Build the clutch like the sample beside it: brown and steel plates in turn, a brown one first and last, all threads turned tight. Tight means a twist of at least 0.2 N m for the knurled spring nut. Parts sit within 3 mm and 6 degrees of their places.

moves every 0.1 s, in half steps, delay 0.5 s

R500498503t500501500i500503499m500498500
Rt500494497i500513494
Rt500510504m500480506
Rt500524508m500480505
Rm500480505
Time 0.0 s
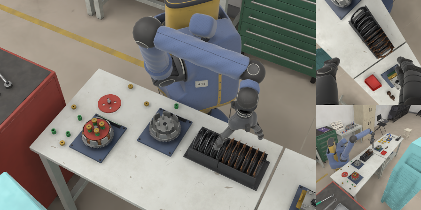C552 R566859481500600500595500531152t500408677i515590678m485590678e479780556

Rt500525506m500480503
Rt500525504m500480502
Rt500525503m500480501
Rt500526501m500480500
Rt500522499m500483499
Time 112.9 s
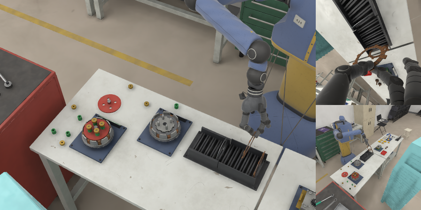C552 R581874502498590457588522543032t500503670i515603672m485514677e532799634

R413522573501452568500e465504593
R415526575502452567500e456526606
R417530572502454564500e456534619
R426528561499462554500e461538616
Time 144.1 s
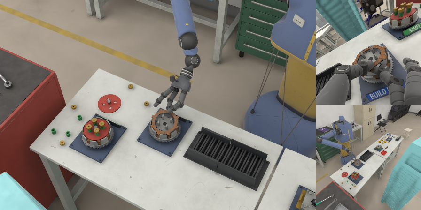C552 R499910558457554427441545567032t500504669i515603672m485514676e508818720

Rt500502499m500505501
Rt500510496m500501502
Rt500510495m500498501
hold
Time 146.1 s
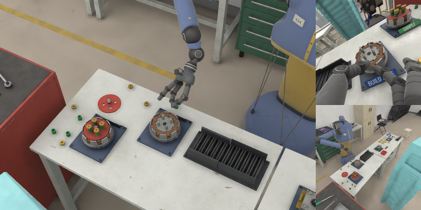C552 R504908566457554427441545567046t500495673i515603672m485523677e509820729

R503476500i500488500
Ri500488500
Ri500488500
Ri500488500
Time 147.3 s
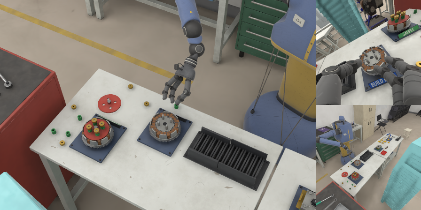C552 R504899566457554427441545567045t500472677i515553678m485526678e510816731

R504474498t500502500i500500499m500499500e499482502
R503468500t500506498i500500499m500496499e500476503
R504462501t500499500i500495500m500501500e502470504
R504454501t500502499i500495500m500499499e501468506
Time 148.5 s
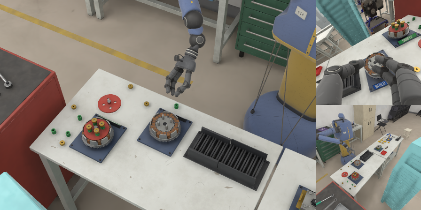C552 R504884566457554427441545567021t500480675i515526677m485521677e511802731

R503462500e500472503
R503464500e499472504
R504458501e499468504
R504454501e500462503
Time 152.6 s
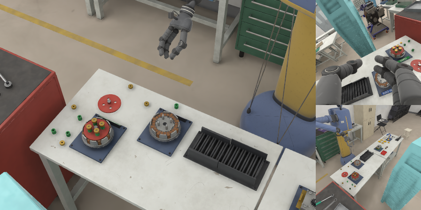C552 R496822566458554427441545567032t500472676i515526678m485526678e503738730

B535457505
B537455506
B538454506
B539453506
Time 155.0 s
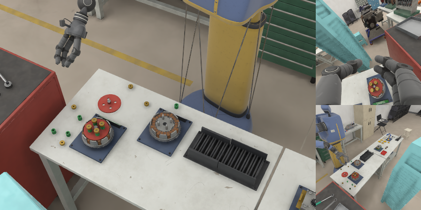C552 R389822558464554424436545562032t500472676i515526678m485526678e382738722

R520548519501502498500
R531574531504508493500
R537590536509516486500
R540594536516526477500e491536451
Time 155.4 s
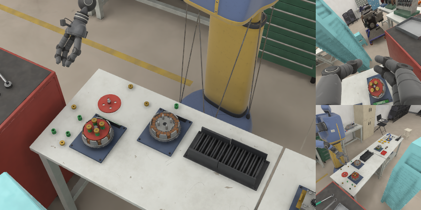C552 R390821558464554424435545562032t500472676i515526678m485526678e381738722

R540594533521536468500e489554431
R537592533524542465500e491564420
R535594537526546462500
R536598538529548459500
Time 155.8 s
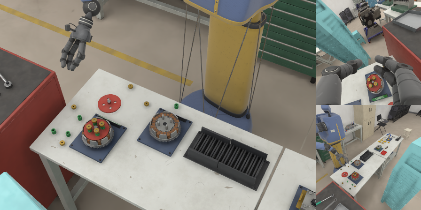C552 R393834563463557427440546566032t500472676i515527678m485526678e381743722

R538602539530550457500
R540610543531552456500
R538612542531552456500
R535610539530550457500e507548448
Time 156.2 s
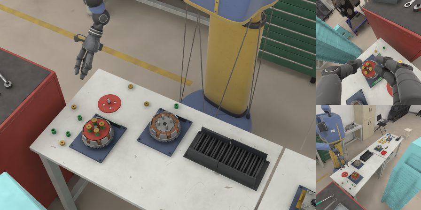C552 R401856571462575446471546584032t500472676i515527678m485526678e379753709

R535612539528546460500
R533610538524538468500
R533606535514524480500
R529594531506512489500
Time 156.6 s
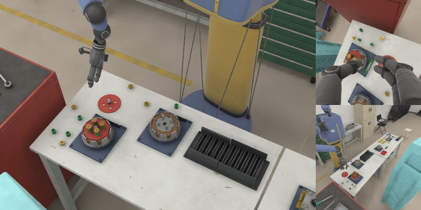C552 R409880581475594476517529594032t500472676i515527678m485526678e379760691

R521572522e506542499
R512544510e504524498
R507518504
hold
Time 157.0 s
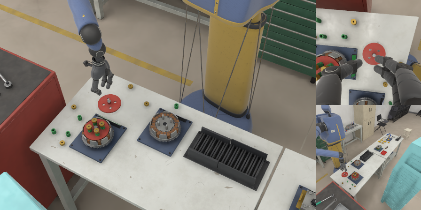C552 R416905589497600499550503587032t500472676i515527678m485526678e381772682

hold
hold
R500516497
R498534493500498500500
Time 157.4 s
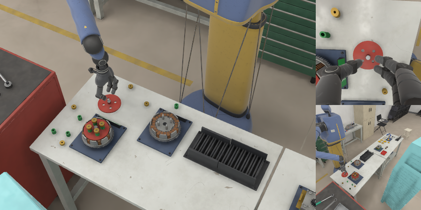C552 R420920594500600500553500585032t500472676i515527678m485526678e382782681

R499540494
R501534498
R502530501
R503526503
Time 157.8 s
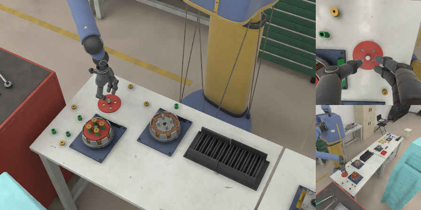C552 R420920593500600500553500585032t500472676i515527678m485526678e382783681

R504516501
hold
R501496498
hold
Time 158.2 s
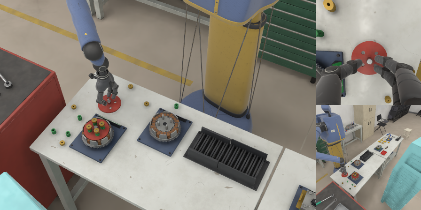C552 R419928592500600500552500586032t500472676i515527678m485526678e383787679

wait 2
Rt500504500i500495500m500496500
hold
Rt500504500i500495500m500496500
Rt500504500i500495500m500496500
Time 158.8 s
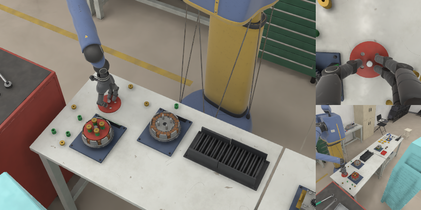C552 R419932592500600500552500586032t500472676i515527678m485526678e384790679

Rt500504500i500495500m500496500
Rt500504500i500495500m500496500
Rt500504500i500495500m500496500
Rt500504500i500495500m500496500
Rt500504500i500495500m500496500
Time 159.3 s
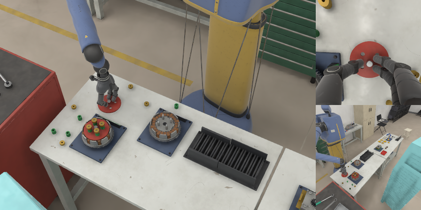C552 R419932592500600500552500586023t500476676i515522678m485522678e384790679

Rt500504500i500495500m500496500
Rt500504500i500499499m500496500
Rt500502499i500497498m500498499
Rt500509496i500492496m500493497
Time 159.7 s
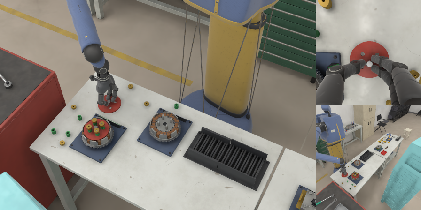C552 R419932592500600500552500586013t500481676i515516678m485518678e384790679

Rt500515493i500487495m500488495
R503488500t500512494i500490496m500491496
R503474500t500512495i500492497m500491496
R509458495i500495499m500489496
R522444489i500496499e498472490
R543434476t500512495i500494498m500487495e500468474
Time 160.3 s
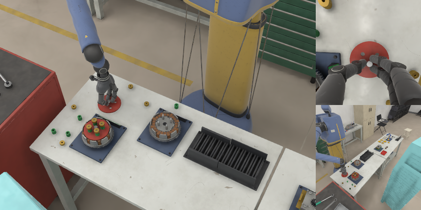C552 R419932592500600500552500586006t500485676i515512677m485514678e384790679

R567426457t500514494i500493497m500485494e508472450
R587430445t500516492i500492496m500484493e516476427
R599434437i500492497
R603442435m500483493
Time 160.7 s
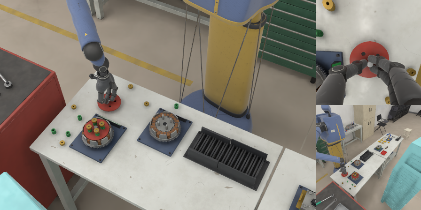C552 R420927592500600500552500586001t500487675i515508676m485514678e383788679

R605446436
R606452435e542486400
R607458433e552456384
R611464431500498500500e559458385
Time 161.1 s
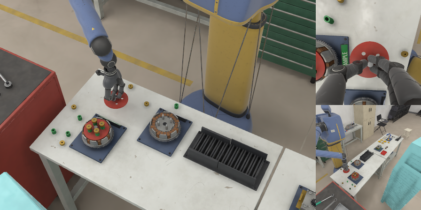C552 R433913584500600499552500586000t500488675i515507676m485514678e385781669

R613470430e564482395
R609482432i500495498m500482492e566502404
R602496437e567512410
R582510448
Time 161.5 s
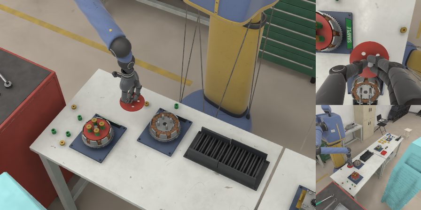C552 R452903571500600500552500585000t500488675i515505676m485515678e392778648

R555524468
R528522482
R511514496
hold
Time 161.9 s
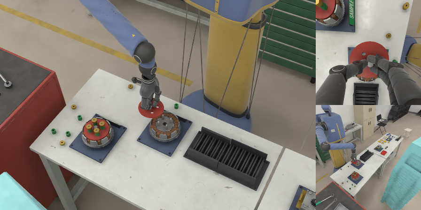C552 R479897555500600500551500586000t500488675i515505676m485514678e407772624

hold
hold
R503502497503496497500
R503506497505490494500i500496499m500481492
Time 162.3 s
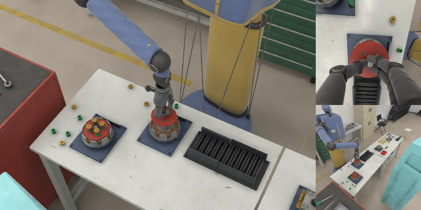C552 R491901546500600500551500586000t500488675i515505676m485514678e416776613

R501506496506488492500
R500506497505490494500
R501510498503494497500
R504516501501496498500
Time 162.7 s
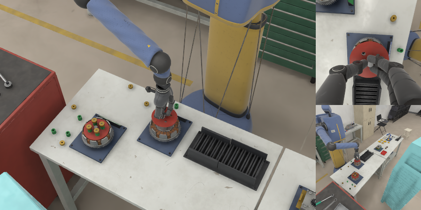C552 R491902546500600500551500586000t500488675i515505676m485514678e416777613

R503522500
R503522500
R503514500
hold
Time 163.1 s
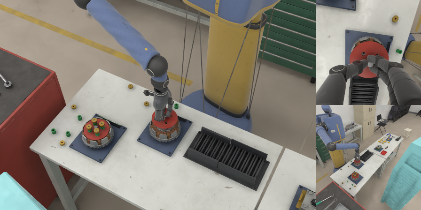C552 R491904546505600504544494589000t500488675i515505676m485514678e416778613

hold
hold
R503498503t500508497i500498499m500490496
Rt500501500i500499500m500499500
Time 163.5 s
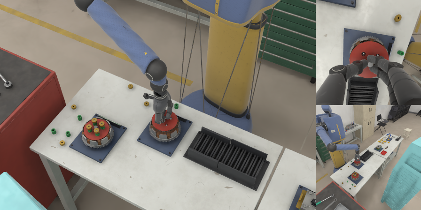C552 R491908546506600505543493590000t500488675i515505676m485514678e417782613

Rt500499500i500502500m500501500
Rt500498500i500503500m500503500
Rt500497499i500505500m500503499
Rt500494500i500511501m500504499
Ri500511501m500502500
